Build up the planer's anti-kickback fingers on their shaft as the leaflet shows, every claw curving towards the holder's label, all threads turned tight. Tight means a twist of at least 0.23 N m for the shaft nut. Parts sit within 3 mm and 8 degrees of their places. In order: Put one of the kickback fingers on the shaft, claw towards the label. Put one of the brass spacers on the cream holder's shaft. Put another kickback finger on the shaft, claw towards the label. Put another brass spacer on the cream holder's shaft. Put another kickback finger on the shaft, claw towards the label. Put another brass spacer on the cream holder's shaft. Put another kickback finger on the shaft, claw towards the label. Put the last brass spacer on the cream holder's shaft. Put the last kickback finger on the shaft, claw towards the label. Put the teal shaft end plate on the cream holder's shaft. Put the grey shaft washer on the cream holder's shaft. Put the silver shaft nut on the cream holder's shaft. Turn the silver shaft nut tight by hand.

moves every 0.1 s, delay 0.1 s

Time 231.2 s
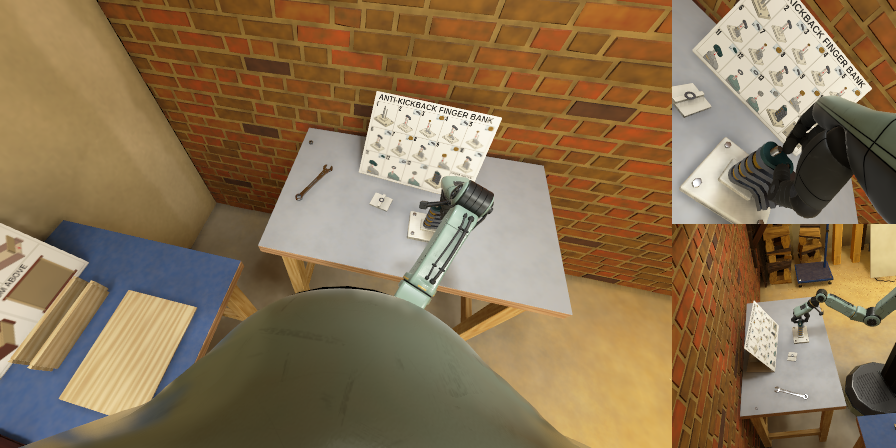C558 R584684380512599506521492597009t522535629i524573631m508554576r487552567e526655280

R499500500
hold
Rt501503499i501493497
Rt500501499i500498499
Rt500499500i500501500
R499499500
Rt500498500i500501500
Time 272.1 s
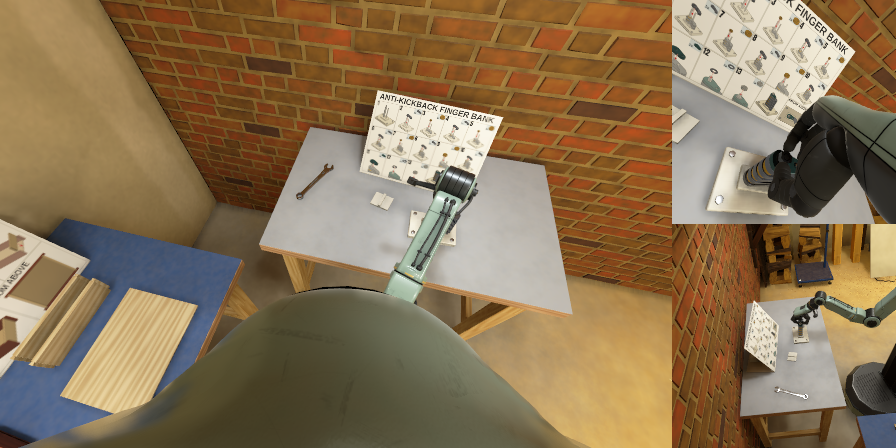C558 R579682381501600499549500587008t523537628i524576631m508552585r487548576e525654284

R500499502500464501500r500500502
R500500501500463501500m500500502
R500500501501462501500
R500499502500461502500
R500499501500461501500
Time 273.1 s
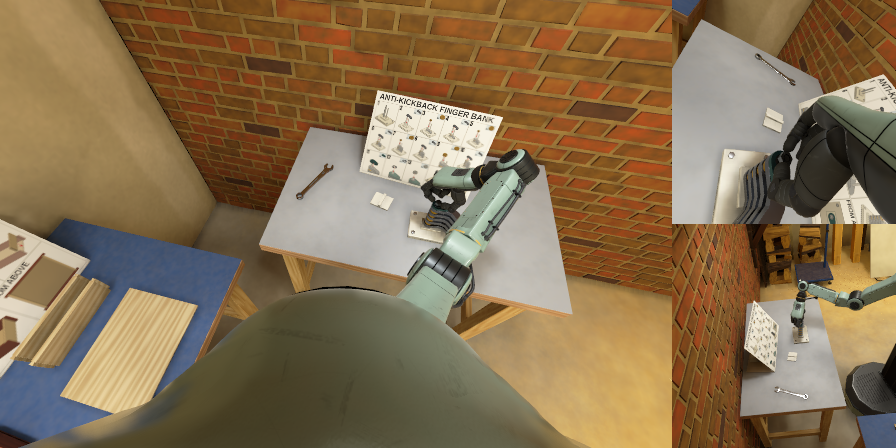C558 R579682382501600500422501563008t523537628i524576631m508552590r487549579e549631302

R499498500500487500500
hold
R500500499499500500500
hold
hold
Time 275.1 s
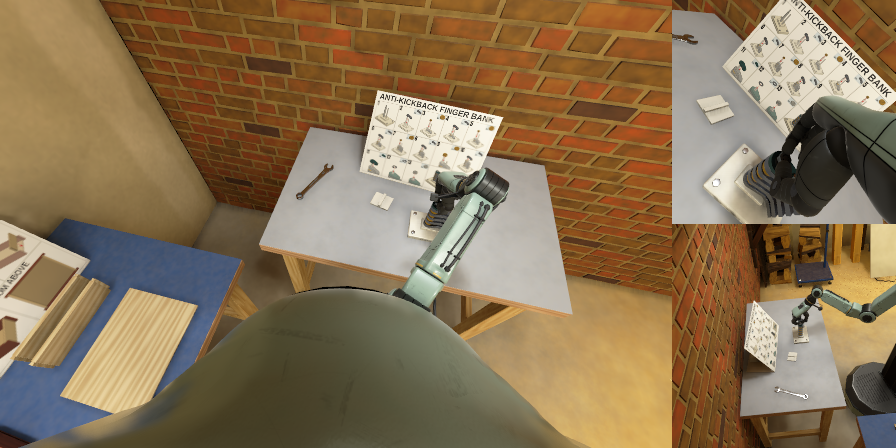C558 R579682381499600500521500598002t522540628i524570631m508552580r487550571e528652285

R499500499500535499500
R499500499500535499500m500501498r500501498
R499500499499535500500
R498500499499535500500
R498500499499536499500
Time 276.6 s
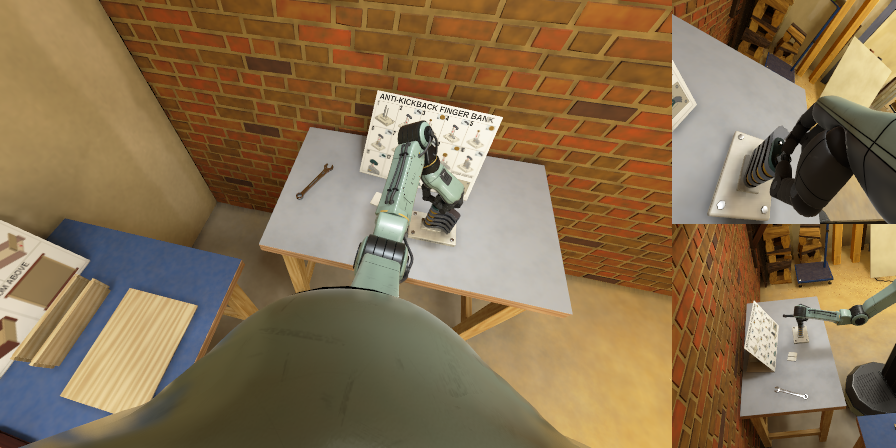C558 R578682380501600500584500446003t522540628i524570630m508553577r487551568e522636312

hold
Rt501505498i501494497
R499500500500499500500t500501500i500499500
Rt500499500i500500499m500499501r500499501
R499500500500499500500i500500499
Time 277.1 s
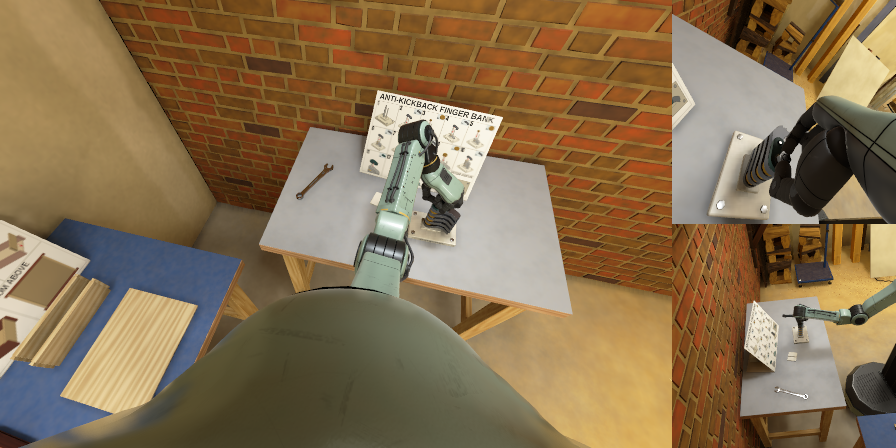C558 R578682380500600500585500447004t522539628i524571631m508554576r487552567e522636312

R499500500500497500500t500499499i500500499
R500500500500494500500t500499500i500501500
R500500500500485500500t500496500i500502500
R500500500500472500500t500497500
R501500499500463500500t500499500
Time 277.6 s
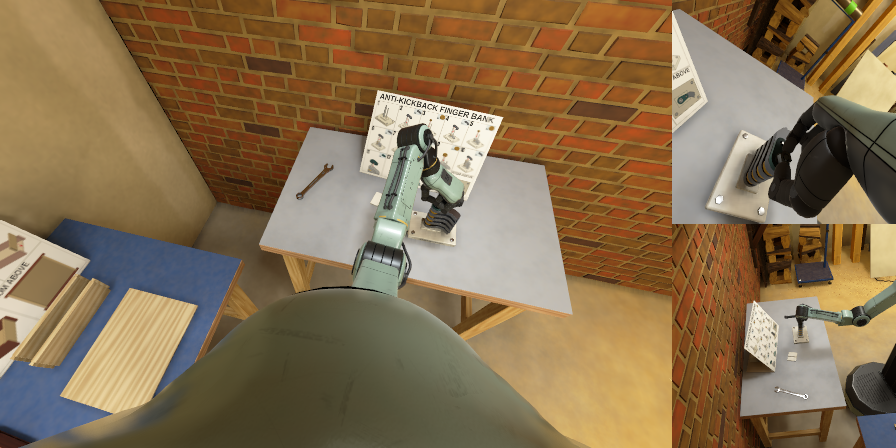C558 R578682380500600500593500463008t522536628i524574631m508553577r487551568e521639309

R502500499501460500500t500501500i500501499
R502500500501460500500
R501500501501461500500
R501500501501462500500i500499500
R501500501501463500500i500501500m500499505r500499505
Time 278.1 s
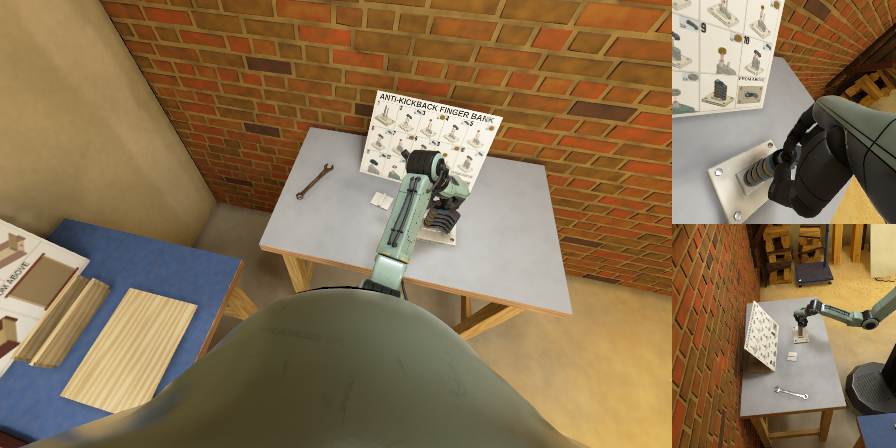C558 R579682380500600499593501536009t522537628i524575630m508553577r487551568e519651292

R501500501501464500500i500501501m500500507r500499506
R501501500501465500500t500500501m500500507r500499506
R501500501501465501500m500500507r500499506
R500500501501465501500m500500506r500499505
R500500501501465501500m500500504r500499504
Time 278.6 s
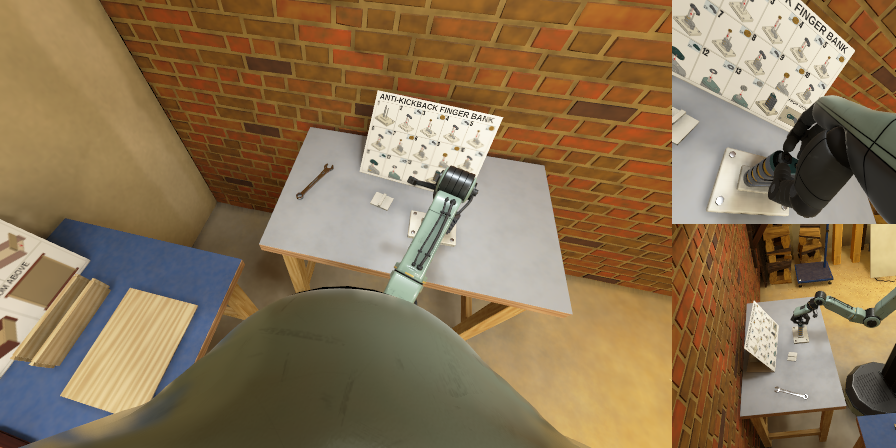C558 R579682381500600499549500587009t522536629i524576631m508553586r487549577e524654284

R501500501500465501500m500500502
R501500502500464501500
R500500502500464501500
R500500501500463501500
R500499501500461501500
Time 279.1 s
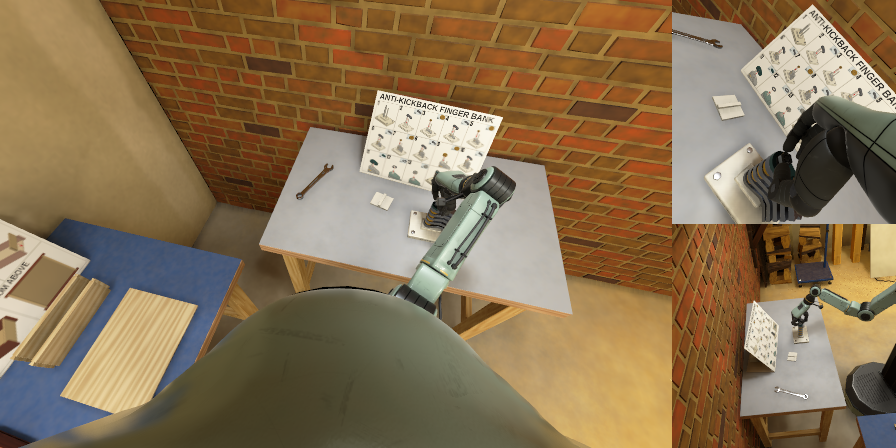C558 R579683381501600500476501597009t522536629i524576631m508552589r487548579e537647290

R499499501500461502500
R499499501500462502500
R499499501500464501500
R499499501499467501500
R499499501499470500500
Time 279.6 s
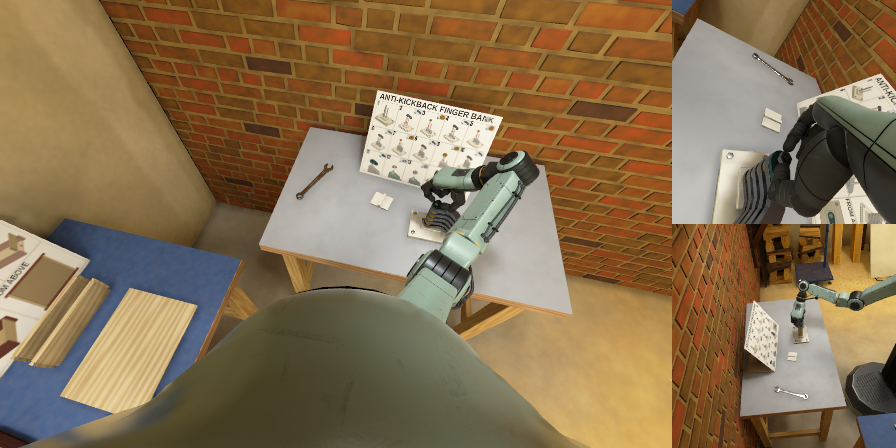C558 R579683382500600500419500559009t522536629i524576631m508552589r487548579e550630303

R499498500500479500500
R499498499500491500500
R499499499499498500500
hold
R500500500
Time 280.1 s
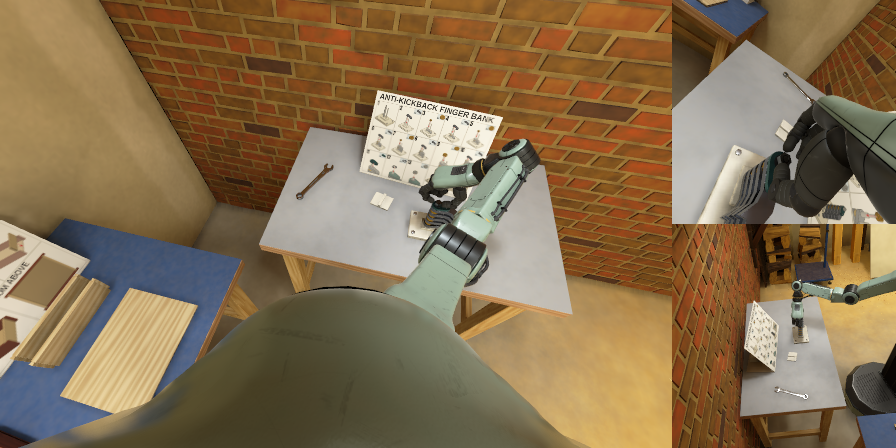C558 R578682382500600500409500542009t522536629i524576631m508552589r487548579e553623308

Rt500504500i500496500
R501500500t500505500i500495500
R501500500500503500500t500499500i500495500
R500499500500506501500i501495500
R500500500500514500500t500500499i500498499
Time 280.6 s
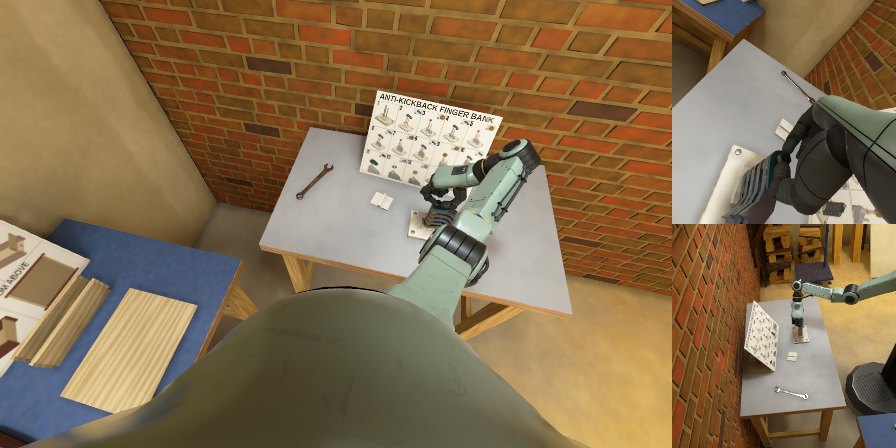C558 R579682382500600500411500545005t522538629i524572631m508552589r487548579e553623308

R501501500500524500500t501506497i501495497m500500497r500500498
R501500499500530500500t501510496i501492495m500500496r500500496
R501500499500534500500t501509496
R500500499500537500500t501510496i502490495m500500496r500500496
R500500499501538500500m500500496r500500497
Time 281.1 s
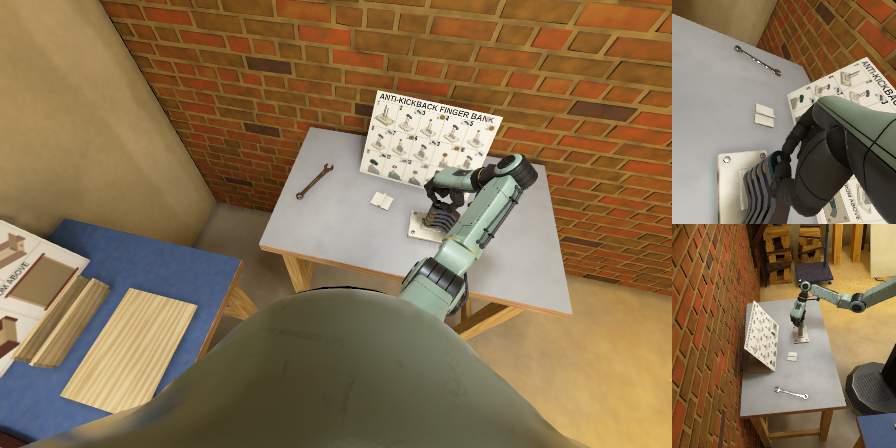C558 R579682382500600499445501584003t522539628i524570630m508553585r487548576e546637297

R500500498501539499500m500500496r500500497
R500500498500539499500m500500496r500501497
R500500499500537500500m500500496r500501497
R499500499500535500500
R499500499500535499500m500501497r500501497
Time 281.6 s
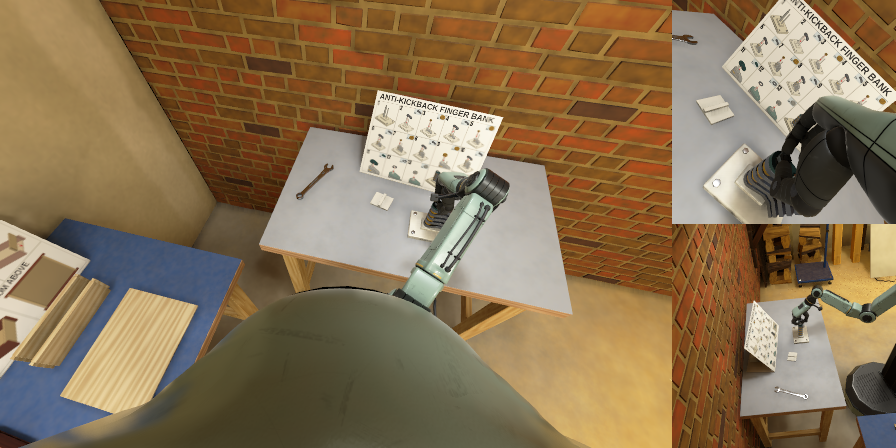C558 R579682381499600500521500598002t522540628i524570630m508553578r487549570e530652285

R499500499499535499500
R499500498499535499500
R499500499500535499500m500501499r499502499
R499500499500535499500
R498500499499534499500
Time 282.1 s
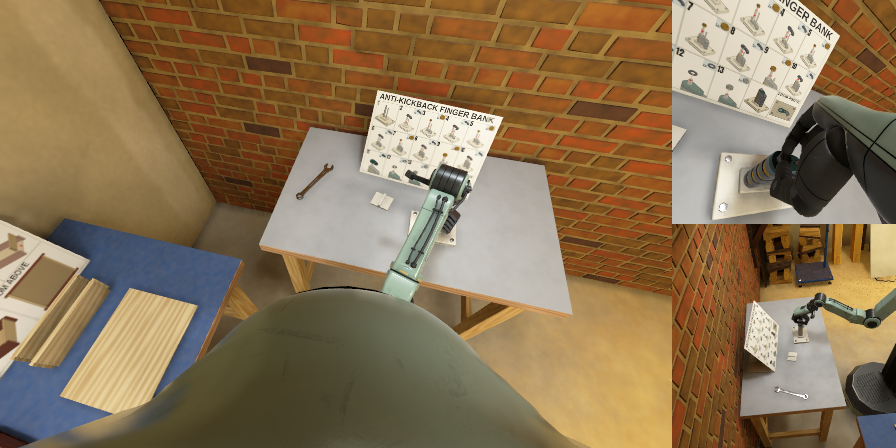C558 R579682381499600501573500568003t522540628i524570630m508554576r486551568e522654285

R498500499498535499500
R498500499499536500500
R498500499499537500500
R498500500498539500500
R498500500498541500500
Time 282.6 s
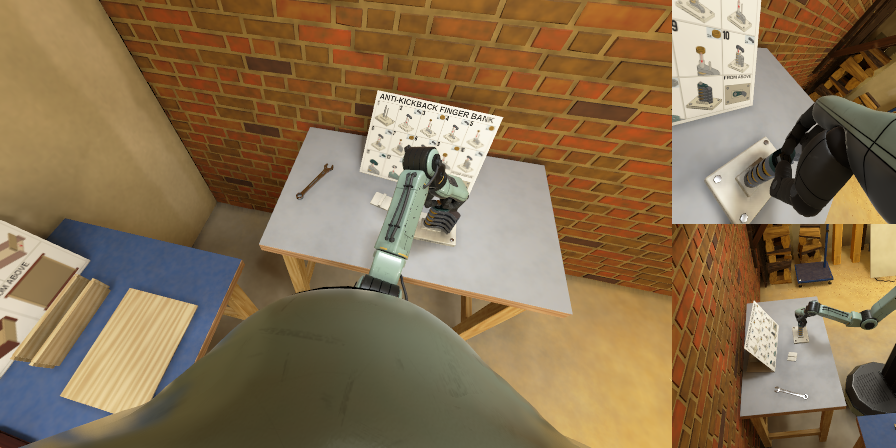C558 R579683380499600501600501506003t522540628i524570630m508555576r486552567e519650294

R498500500498541500500
R498500500498539500500
R498500500499526500500
R499499500499510500500
hold
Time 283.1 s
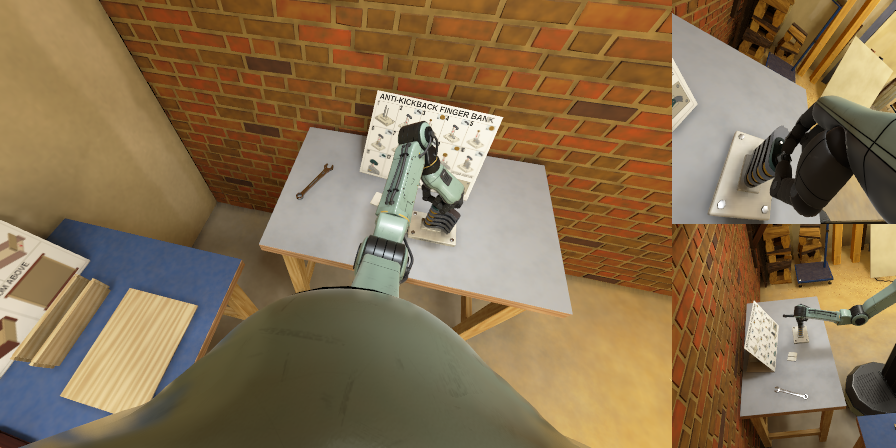C558 R578683380500600501585500447003t522540628i524570630m508555576r486552567e522637311

hold
R499500500t501505498i501494497
Rt500501500i500499500
Rt500499500i500501500
R499500500500498500500
R499500500500495500500t500499499i500500499
R500500500500490500500t500499500i500500499
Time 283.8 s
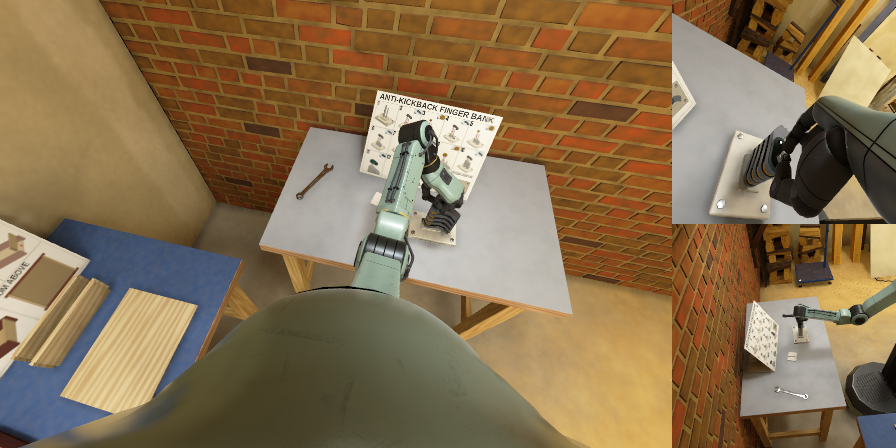C558 R578682380500600500586500449006t522538628i524572631m508555576r486552567e522637311

R500500500500478500500t500497500i500502499
R501500499500467500500
R501500499500461500500t500499500i500502500
R501500500500460500500
R501501500501460500500t500501500i500500501
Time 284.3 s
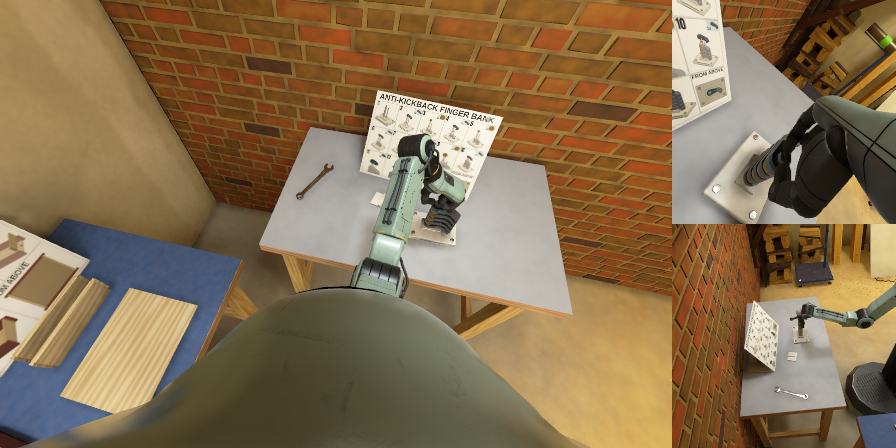C558 R579682380499600499600501500010t522536628i524575630m508555576r486552567e519648297

R502501500501462500500i500499500
R501500500501463500500m500500501r500499501
R501500501501465500500i499501500m500499504r500498504
R501500501501466500500m500500507r500499506
R501500501501465501500t501500501m500500507r501499506
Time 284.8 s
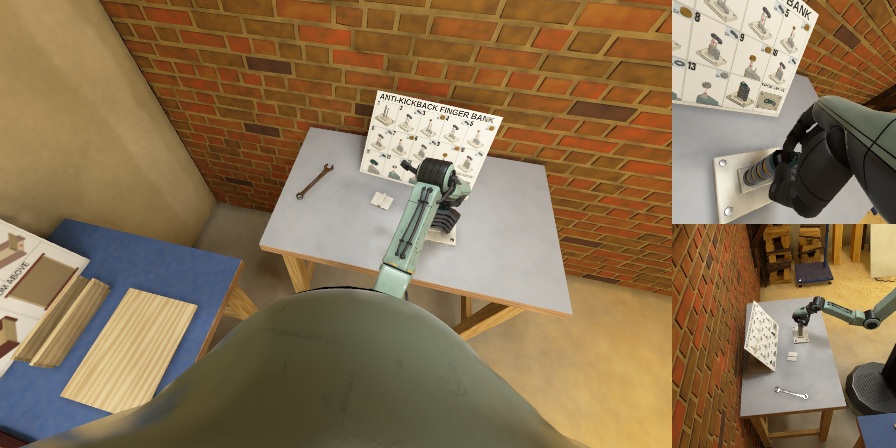C558 R579683380500600499580501560008t522537628i524575630m508554577r486551569e521654287

R501500501501465501500m500500507r501499506
R501500501501466501500m500499506r500498505
R501500501501466501500m500499505r500499504
R500500501500465501500m500500502r500499503
R500500501500464501500m500500501
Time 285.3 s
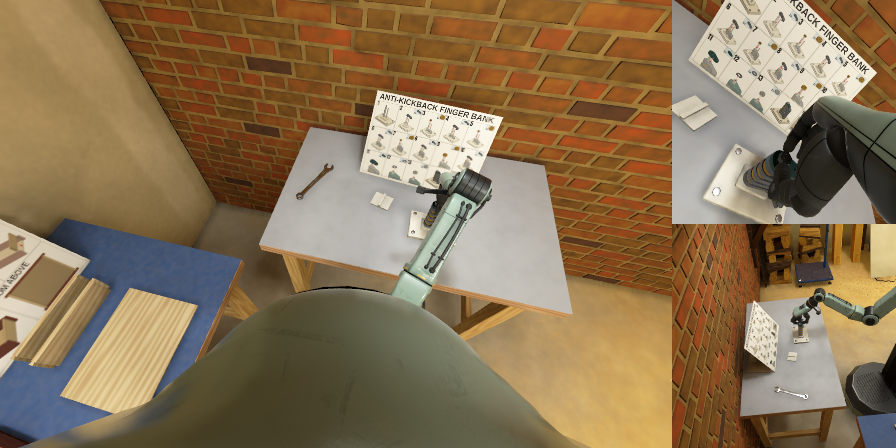C558 R579683381501600500520500598008t522537629i523576631m508553589r486549578e530651285

R500500502500464502500
R500500502500462502500
R500499501500461501500
R500499501500462501500m500500501
R499499501500464501500
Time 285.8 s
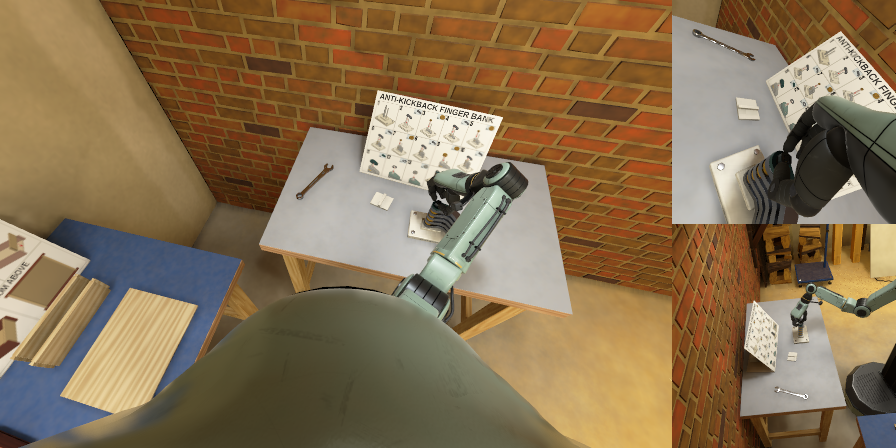C558 R579683382501600500450501587009t523537629i523576631m508553589r487548580e544640295

R499499500499466501500
R499499500499469501500
R499499501499472501500
R499499500499481501500
R499498500500492500500
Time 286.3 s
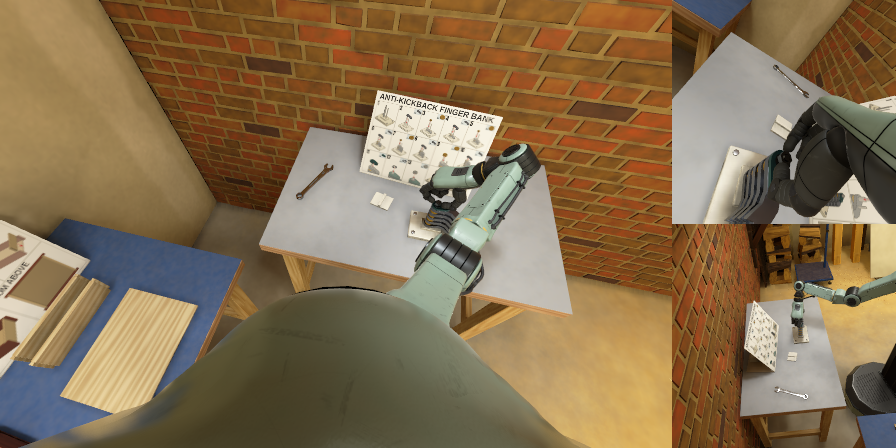C558 R579683382500600500411500545009t523537629i523576631m508553590r487548580e553622308

R499499499
hold
Ri500499500
Rt500504500i501496500
R501500500499501500500i501495500
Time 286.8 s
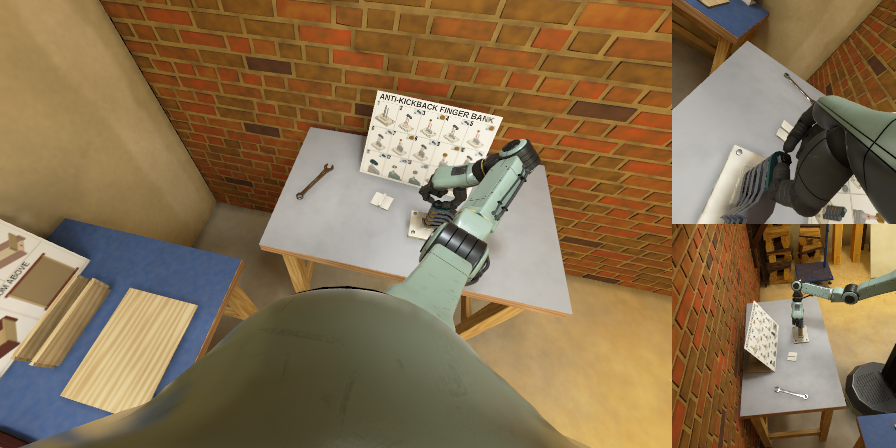C558 R579682382500600500409500542008t523537629i524576631m508553590r487548580e553622308

R501500500500503500500t500499500i501495500
R500500500500507500500i500498500
R500500500500515500500t500501498i500497498m500500499r500500499
R501500499500524500500t500507497i501494497m500499496r500500497
R501500499500530500500t501510495i502491495r500500496
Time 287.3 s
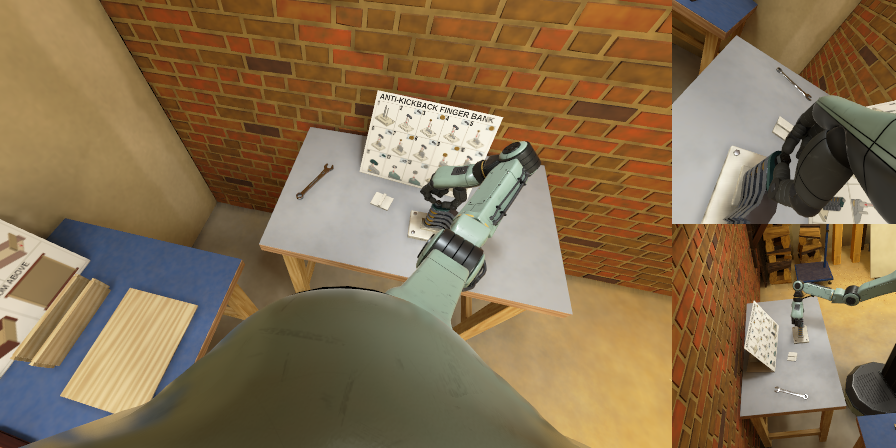C558 R579682382500600500415500553006t523537629i524571631m508553590r487548580e552626305

R501500499500534500500t501509496m500500496r500500496
R500500499500536500500t501509496i501490495m500500496r500500496
R500500499501537500500t501509497m500500496r500500497
R500500498501537500500m500500496r500501497
R500500498500537500500m500500496r500501497
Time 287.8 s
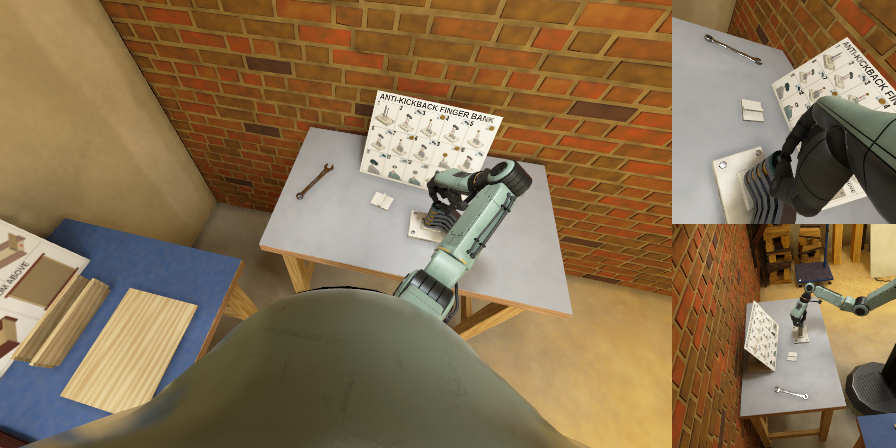C558 R579683381500600500464500593002t522540628i524570630m508552583r487548573e540644292

R500500499500536500500
R500500499500536499500m500500496r500501497
R500500498500535499500
R499500498499535499500
R499500498499535500500i502490495m500502499r500501498
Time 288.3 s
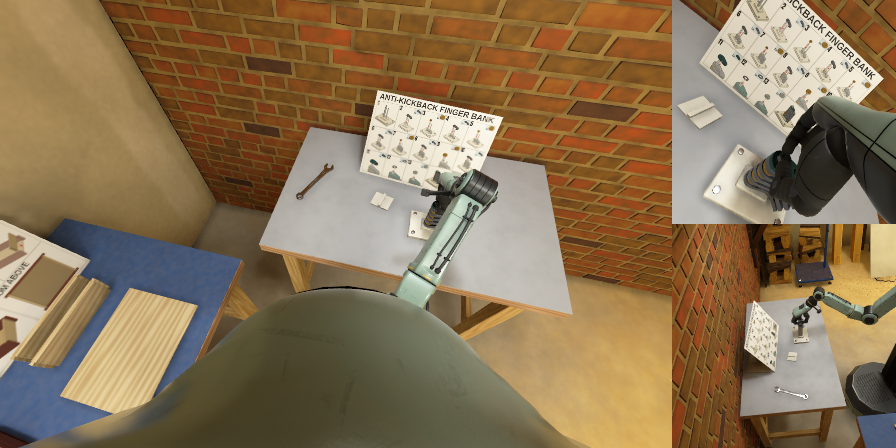C558 R580683381499600500532500595002t522540628i524571631m508552577r487550569e528653284

R499500498500535500500
R499500498500535499500
R499500499499535499500
R499501499499535499500
R498501499499536500500
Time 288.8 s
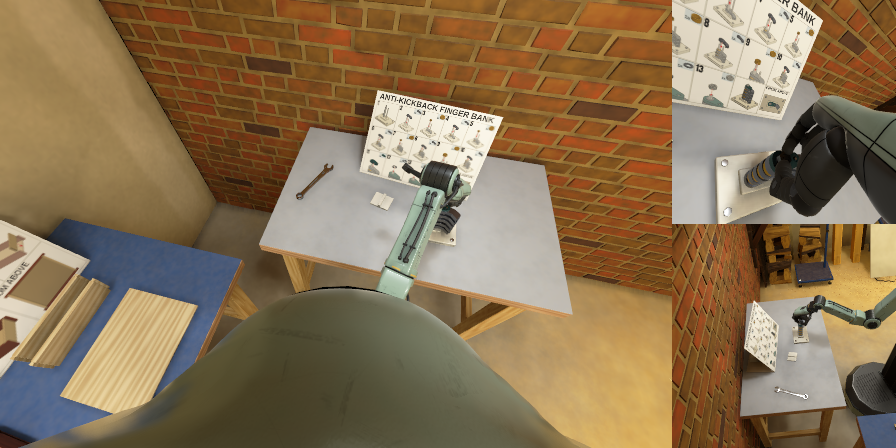C558 R579683380499600501588500548003t522540628i524570631m508554576r487551567e520653289

R498500499499537500500
R498500499498539500500
R498501499498540500500
R498500500499540500500
R498500500499539500500
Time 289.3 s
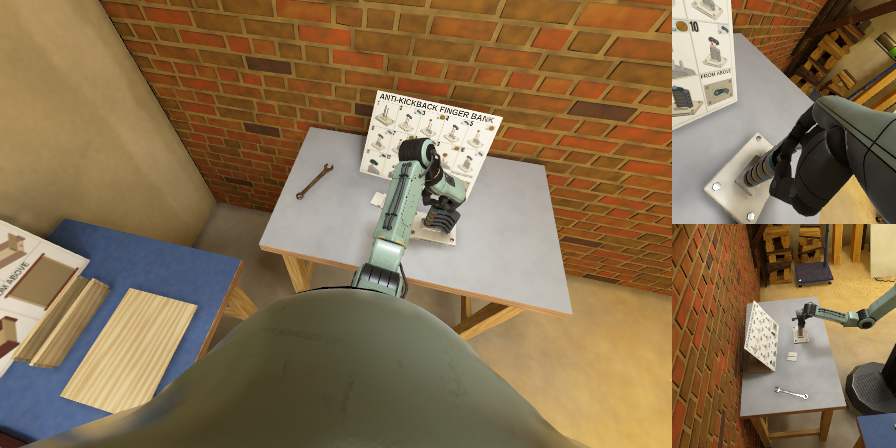C558 R579683380500600500597500477003t522540628i524570630m508554576r487551567e520642305

R499500500499528500500
R499500499499512500500
hold
R499500499500500500500
hold
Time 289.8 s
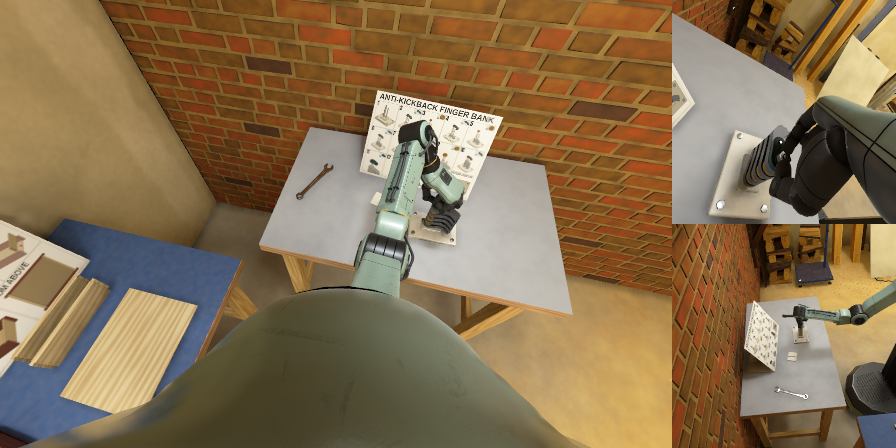C558 R578683380500600500584500446003t523540628i524570630m508554576r487551567e522636312

Rt501508497r500501500
Rt501504499i501495498
Rt500499500i500499500r500499500
R499500500500499500500i500501500r500499500
hold
R500501500500496500500t500499500i500501500
R500500500500492500500t500498500i500501500
R500500500500482500500t500496500i500503499
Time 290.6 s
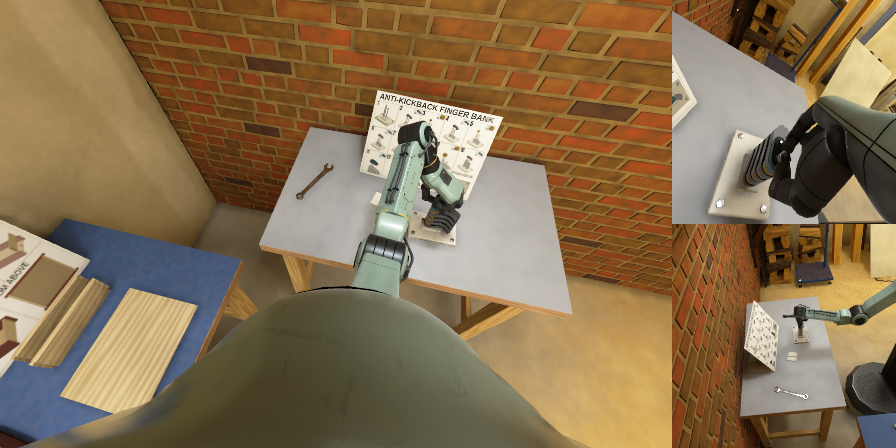C558 R578683380500600499586500450006t523538628i524572631m508554576r487551567e522637312

R501500500500470500500t500498500
R501500499501463500500t500500499
R501500499501460500500t500501500i499502500m500499503r500499502
R502500500501460500500m500499506r500498506
R502500501501461500500m500499506
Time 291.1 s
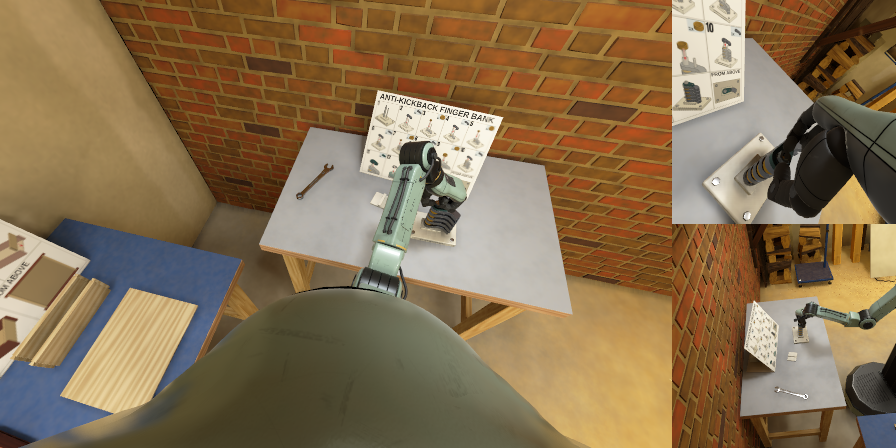C558 R579683380500600499599500517009t523536628i524576630m508553579r487549570e519650295

R501500501501462500500m500499505r500499505
R501500501501464500500m500499505r500500505
R501499501501464500500i500499500m500500505r500500505
R501499500501465501500m500500505r500500504
R501499501501466501500r500500503
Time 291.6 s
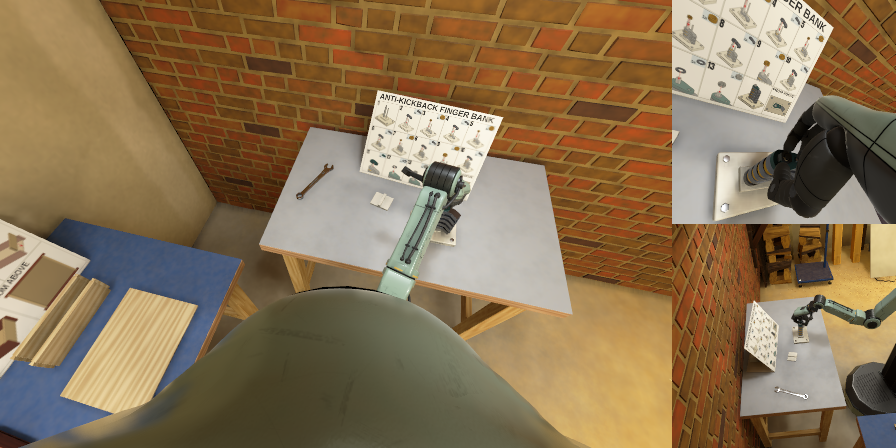C558 R579683380500600499565501576009t523536628i524576630m508552587r487548578e523654285

R501500501501466501500
R501500501501465501500
R500500502501465501500
R500500502501464501500
R500499501500463501500
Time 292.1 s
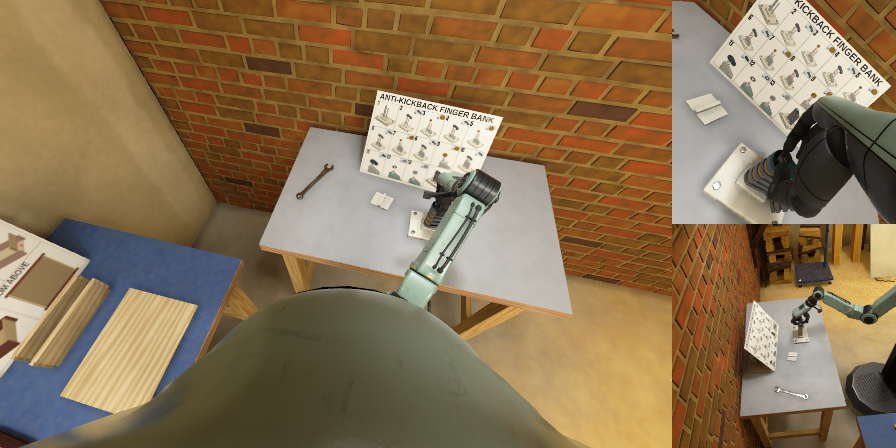C558 R579683381501600499512501599009t523536628i524576630m508552589r487549580e529652285

R500499501500462501500
R500499501500461501500
R500499501500461501500
R500499501500462501500
R499499501500465501500
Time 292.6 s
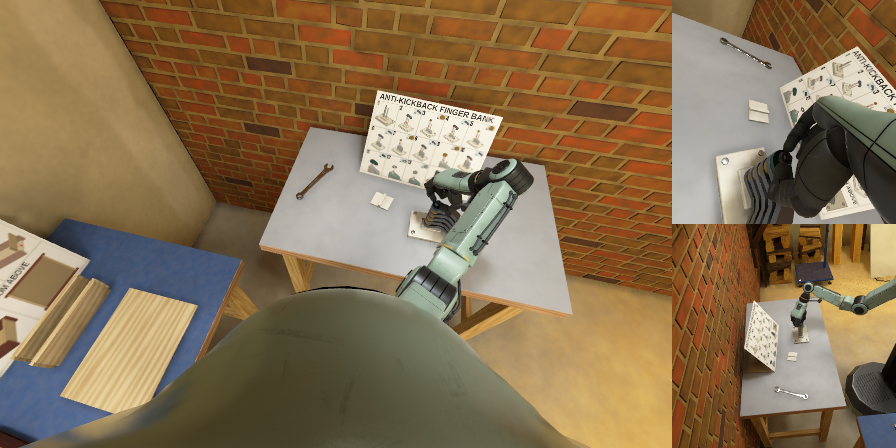C558 R579683381501600500442501582009t523536628i524576630m508552589r487549580e543641295

R499499501500468501500
R499499501500473501500
R499498500499485501500
R500498500499495500500
hold
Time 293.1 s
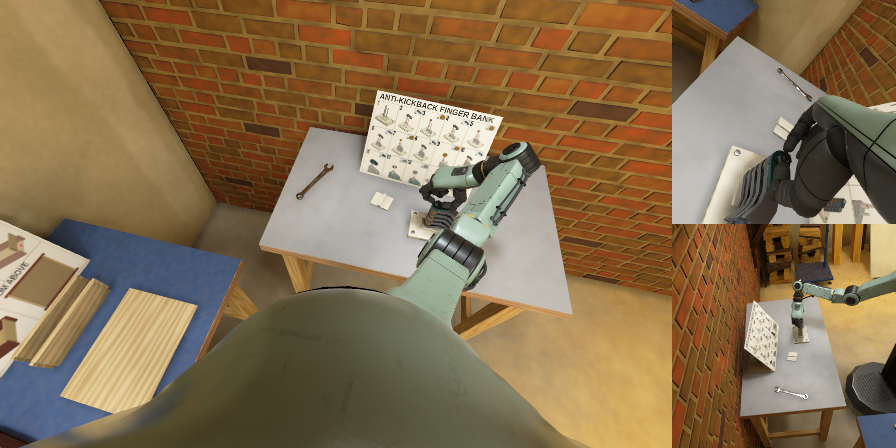C558 R579683382500600500412500547009t523536628i524576630m508552589r487549580e552624307

hold
R500500499500501500500t499501500i500498500
R500501500500502500500t500504501i501496501
R500500500500505500500i501496501
R500499500500509500500i500495500
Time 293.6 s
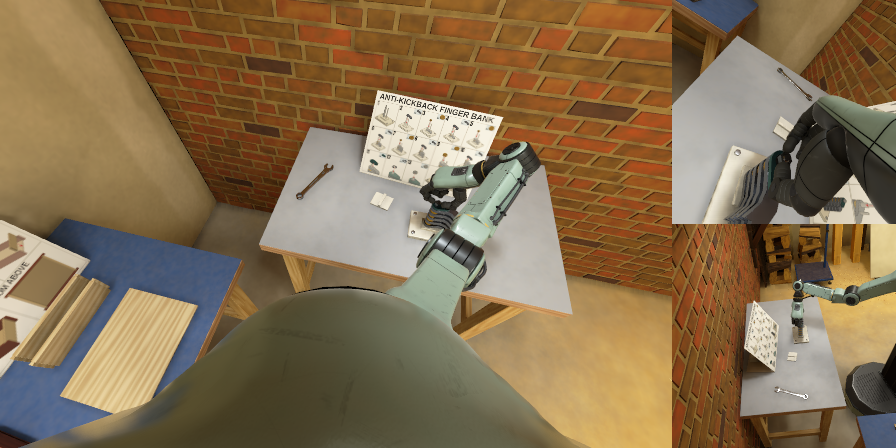C558 R579683382500600500414500551005t522539629i524573631m508552589r487549580e552625306

R500500499500518500500t500498500i500494500
R500501499500528500500t500501498i500496498r500500499
R500501499500534500500t501506496i502494496m500500497r500500496
R501501498501537500500t502511495i502492494m500500496
R501500498501539500500r500500496
